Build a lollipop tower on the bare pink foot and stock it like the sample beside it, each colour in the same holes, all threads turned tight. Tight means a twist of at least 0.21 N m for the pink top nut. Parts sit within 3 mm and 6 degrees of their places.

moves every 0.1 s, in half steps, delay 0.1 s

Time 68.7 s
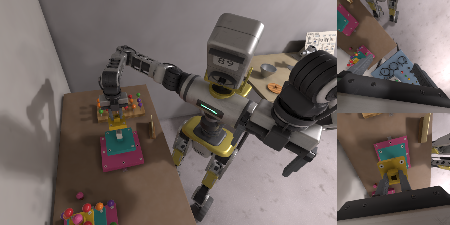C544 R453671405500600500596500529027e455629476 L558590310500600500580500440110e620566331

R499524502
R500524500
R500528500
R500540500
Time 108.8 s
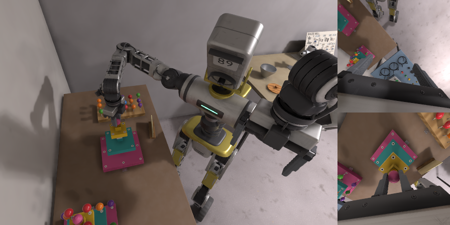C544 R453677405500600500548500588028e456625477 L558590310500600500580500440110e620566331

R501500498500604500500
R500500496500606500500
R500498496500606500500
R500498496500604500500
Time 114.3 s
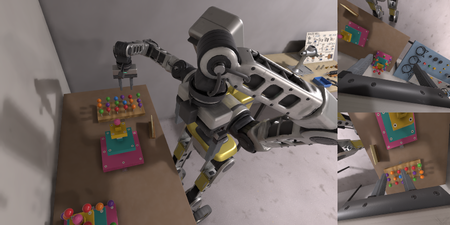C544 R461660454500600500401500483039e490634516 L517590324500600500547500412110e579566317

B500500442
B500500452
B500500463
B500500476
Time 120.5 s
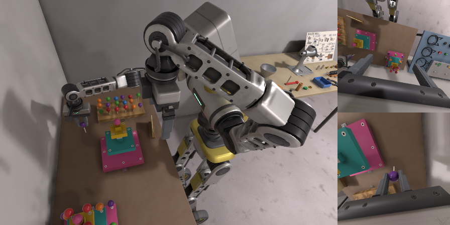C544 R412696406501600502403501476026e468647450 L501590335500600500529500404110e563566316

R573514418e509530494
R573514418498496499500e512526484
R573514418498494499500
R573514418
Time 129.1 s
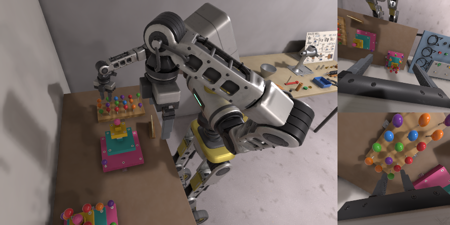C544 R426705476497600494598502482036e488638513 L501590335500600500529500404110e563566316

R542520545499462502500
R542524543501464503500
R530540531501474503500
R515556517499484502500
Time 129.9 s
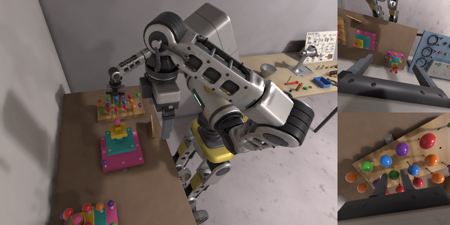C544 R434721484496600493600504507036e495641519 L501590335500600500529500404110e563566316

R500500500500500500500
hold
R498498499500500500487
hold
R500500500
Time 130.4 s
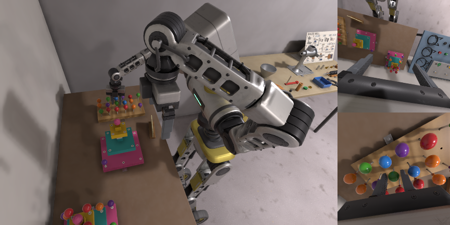C544 R434721484496600493600504507026e495641519 L501590335500600500529500404110e563566316

hold
hold
R500500500
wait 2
R501468503e504484505
R502436504500498500500e511474512
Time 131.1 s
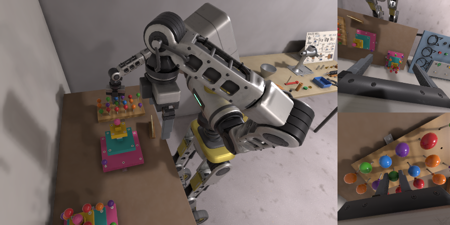C544 R434716484496600493600504507026e496639519 L501590335500600500529500404110e563566316

R502418504502490501500
R502416501503480499500
R496422491503472499500
R493438477502466501500
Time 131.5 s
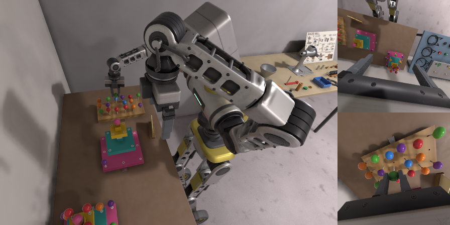C544 R434701484497600494598504520026e498635521 L501590335500600500529500404110e563566316

R491454461502464501500
R487468449502464501500
R481482436502464501500
R477494427503464502500
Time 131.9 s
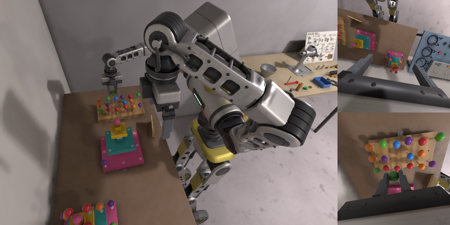C544 R430693471497600494587505549026e492635517 L501590335500600500529500404110e563566316

R477500420503462502500e448500451
R477500420502462501500
R477498420502464501500
R477500420502464501500
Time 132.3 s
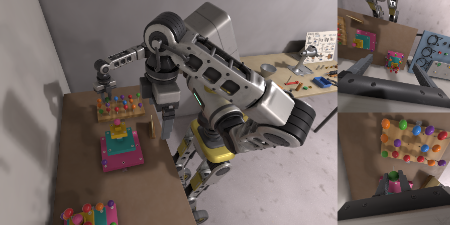C544 R426693455498600496572504569026e481635505 L501590335500600500529500404110e563566316

R477500420502464501500
R477500420502464501500
R480500419502464501500
R484502419502464501500
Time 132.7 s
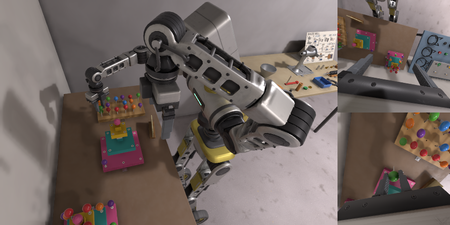C544 R421693435499600497547503588026e472636491 L501590335500600500529500404110e563566316

R491504421502464501500
R498508423502464501500e478496437
R512512425502464501500
R521514426502462501500
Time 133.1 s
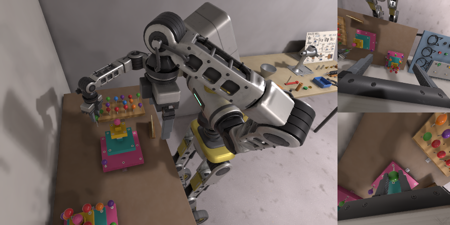C544 R421695421499600498524502597026e468636477 L501590335500600500529500404110e563566316

R530516426500462500500
R536520428500464500500
R539522430501464498500
R537526433503466499500
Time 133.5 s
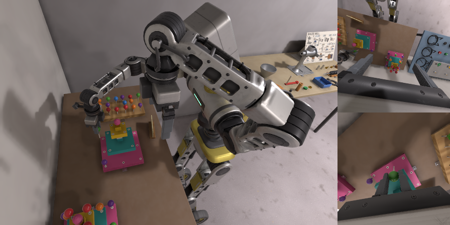C544 R429700403500600500493500600026e466639466 L501590335500600500529500404110e563566316

R523536456502478501500
R511546479500490500500
R503532495
R500510500
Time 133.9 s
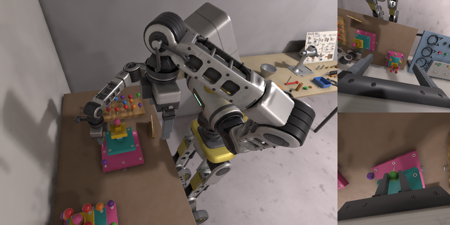C544 R432707398500600500485500599026e467643461 L501590335500600500529500404110e563566316

R500500500
hold
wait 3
R500520500
R500540500
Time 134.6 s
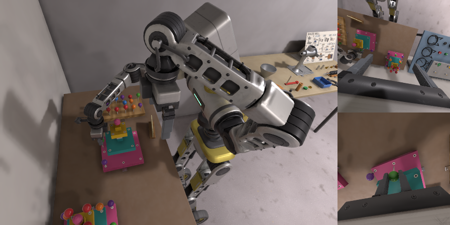C544 R432709398500600500486500599026e467644461 L501590335500600500529500404110e563566316

R500542500e503514492
R500534500
R500528500
R500524500501500498500
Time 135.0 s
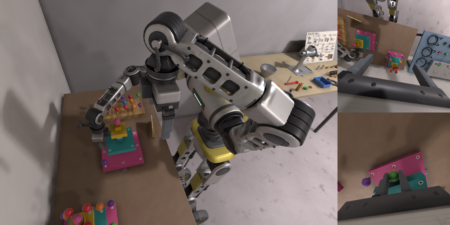C544 R432717398500600500485500599026e467647459 L501590335500600500529500404110e563566316

R499518502500500496500
R497514501500500493500
R497512501501500491500
R498510499501500491500
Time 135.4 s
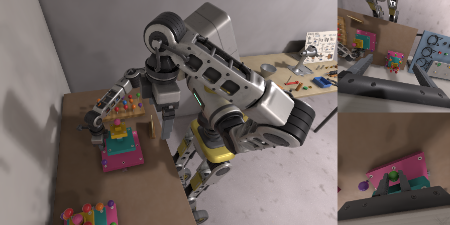C544 R431720399505600500486500599026e468649456 L501590335500600500529500404110e563566316

hold
hold
hold
R500502500500500500510
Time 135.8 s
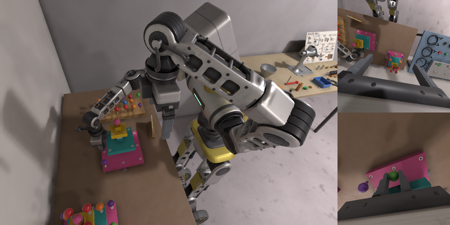C544 R431721398507600500486501599026e468650455 L501590335500600500529500404110e563566316

hold
hold
hold
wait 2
R499466502
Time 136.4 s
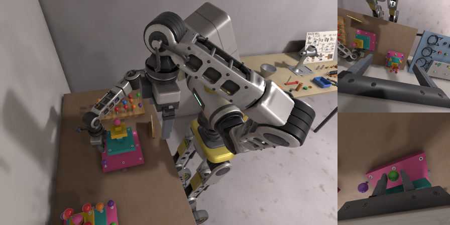C544 R431720398507600501485500599036e468650455 L501590335500600500529500404110e563566316

R495436508
R478440538503510499500
R464466569504518500500
R452486588503522502500e496482547
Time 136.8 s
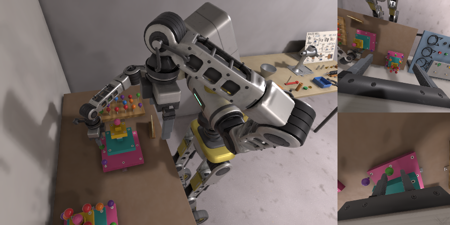C544 R427710406507600502492499600036e467645462 L501590335500600500529500404110e563566316

R449496593503524502500
R451498597503526502500
R457498598504524500500
R467500602504524500500
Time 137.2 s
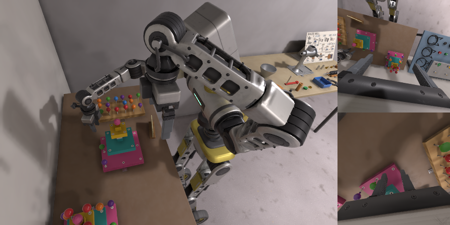C544 R415709430506600503513496599036e467643472 L501590335500600500529500404110e563566316

R478500602503526502500
R494500605505526503500
R505498605505526503500e523486576
R514498606503524502500
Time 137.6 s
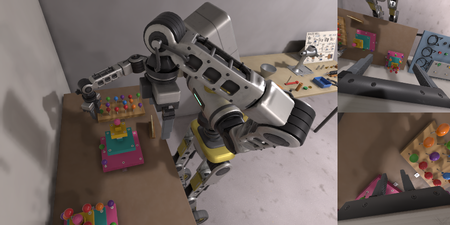C544 R414709450505600505530494595036e471641486 L501590335500600500529500404110e563566316

R521498605503524502500
R525500603503524502500
R524506598502522504500
R518526570502516501500
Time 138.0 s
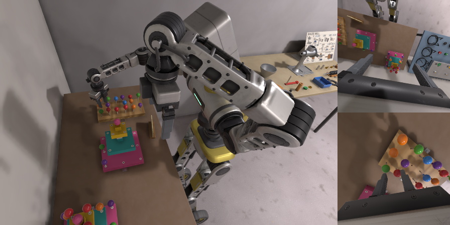C544 R419709473503600506547493588036e480640502 L501590335500600500529500404110e563566316

R511548540500508500500
R504556517500504500500
R502550508
R502530501
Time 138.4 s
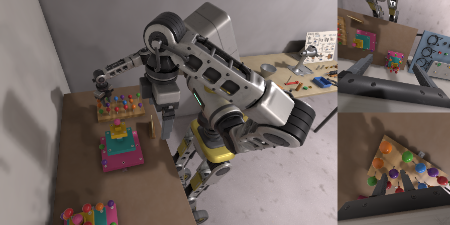C544 R421720478504600506551493586036e481644504 L501590335500600500529500404110e563566316

hold
hold
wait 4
R498500499
hold
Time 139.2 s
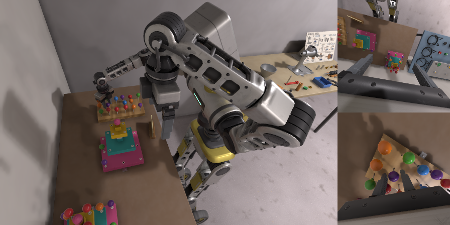C544 R421721478504600506551493586036e481645503 L501590335500600500529500404110e563566316

hold
hold
R500500500500500500487
hold
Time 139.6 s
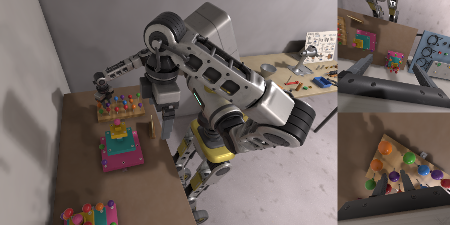C544 R420721478504600506550493586026e481645503 L501590335500600500529500404110e563566316

hold
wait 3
R499470497
R498438496e501470510
R498418496
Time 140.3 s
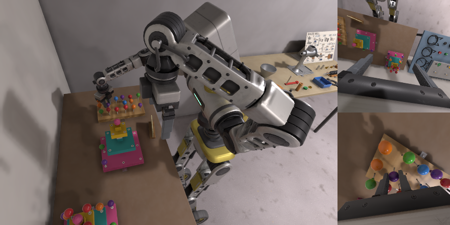C544 R420715478504600506550493586026e481642504 L501590335500600500529500404110e563566316

R500412496
R500406486497498501500
R501408472
R503432446497498501500
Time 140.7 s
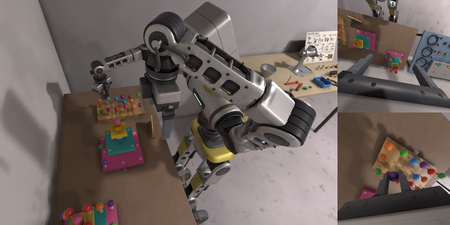C544 R420697475503600505550494587026e482635506 L501590335500600500529500404110e563566316

R506462419497498501500
R508494404497498501500e476494466
R509516399497498501500
R509524399497498501500
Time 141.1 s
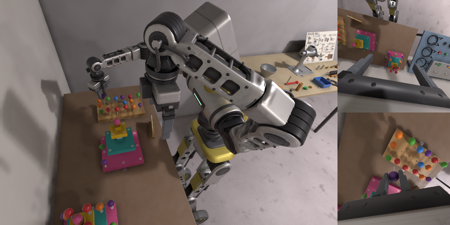C544 R422692455502600503548496587026e476634499 L501590335500600500529500404110e563566316

R508526401496498502500
R508526401
R509528402
R508530404497498501500
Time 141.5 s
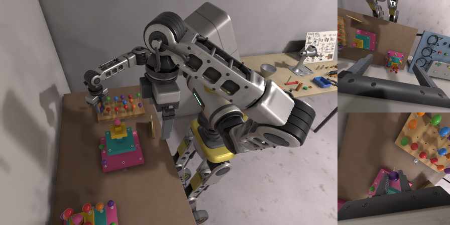C544 R424697436501600502548498588026e471638486 L501590335500600500529500404110e563566316

R509532411496498502500e482510442
R506540442e491514459
R502542475
R500530496
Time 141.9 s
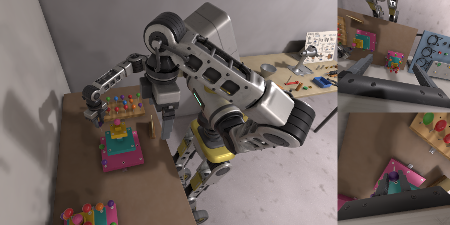C544 R425704420500600500547500588026e468641477 L501590335500600500529500404110e563566316

hold
hold
R500500500
hold
hold
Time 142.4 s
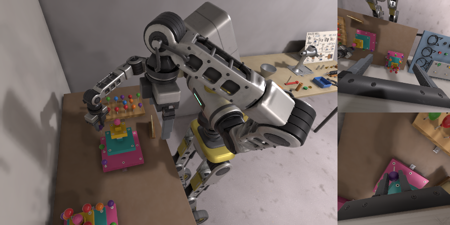C544 R425707420500600500547500588026e468642477 L501590335500600500529500404110e563566316

hold
R499520502497500501500
R499540502494500501500
R499542502
R500532500
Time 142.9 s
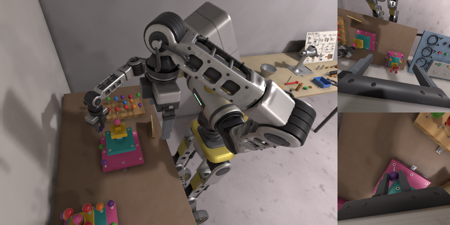C544 R425713420500600498547502588026e469645477 L501590335500600500529500404110e563566316

R501526498
R500524500
R498520499500500496500
R498516499503500492500
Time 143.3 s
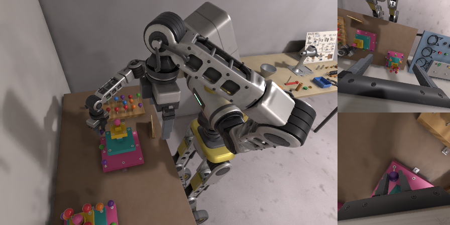C544 R425719420501600498547502588026e469648475 L501590335500600500529500404110e563566316

R497510498503500492500
R498510499501500494500
R498506499500500496500
hold
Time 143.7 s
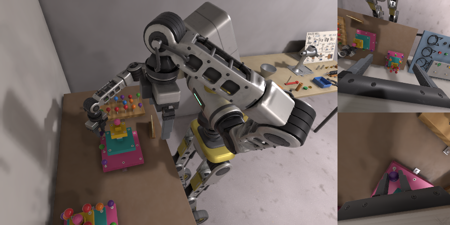C544 R424721420505600499547498588026e469649471 L501590335500600500529500404110e563566316

hold
hold
R500502500500500500510
hold
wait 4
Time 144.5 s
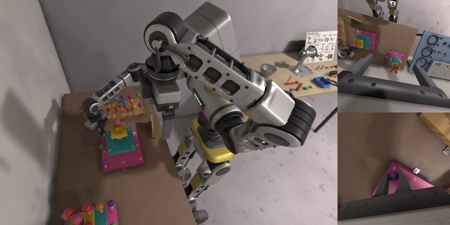C544 R424721420506600499547498588037e469649471 L501590335500600500529500404110e563566316

hold
hold
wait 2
R499464502
R497430508
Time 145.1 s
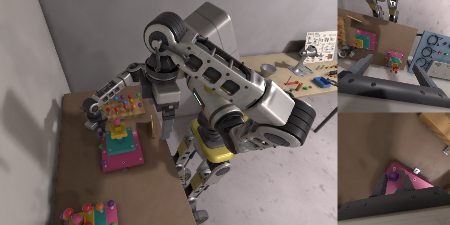C544 R424718420506600499547498588036e469648472 L501590335500600500529500404110e563566316

R491418532501496503500e499458539
R487424563501492506500e504456557
R482438585503490507500e514464568
R479456598503490507500e518472566
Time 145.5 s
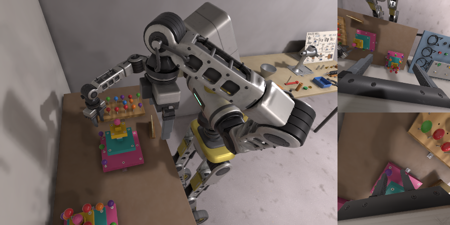C544 R421702432502600500543499590036e470639483 L501590335500600500529500404110e563566316

R477484601504490509500
R476512603504490509500
R479538598505490508500
R480554589503490507500
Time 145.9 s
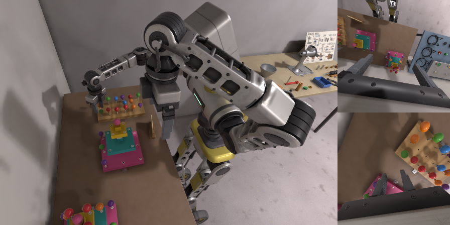C544 R416703454496600503536499593036e475639496 L501590335500600500529500404110e563566316

R486564560501494506500
R490568531502498504500
R493564512502498501500
R495552504
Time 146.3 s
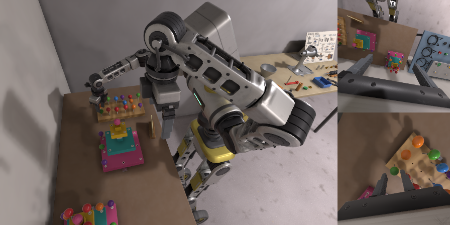C544 R414717463493600504532499595036e477644497 L501590335500600500529500404110e563566316

R499530502
R500510500
hold
hold
R500500500500500500487
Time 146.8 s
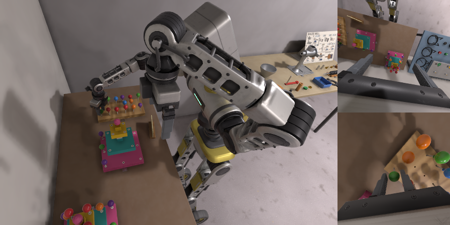C544 R414721463493600504532499595036e477646496 L501590335500600500529500404110e563566316

hold
hold
hold
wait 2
R503468499
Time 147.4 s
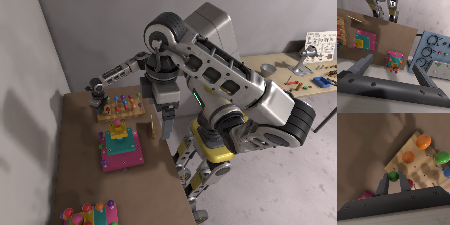C544 R414721463493600504532499595026e477646496 L501590335500600500529500404110e563566316

R506440494500502500500e502468515
R519434481498510499500
R533448466498520499500
R540466454497528498500
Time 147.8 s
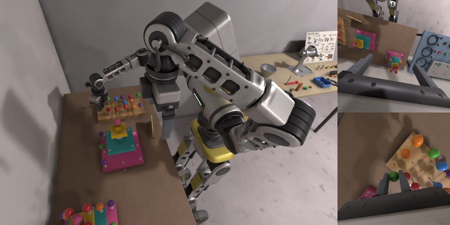C544 R417710460493600503537499593026e478640500 L501590335500600500529500404110e563566316

R546480446497534498500
R549488444498536496500
R551490445495536497500
R551490445495536497500
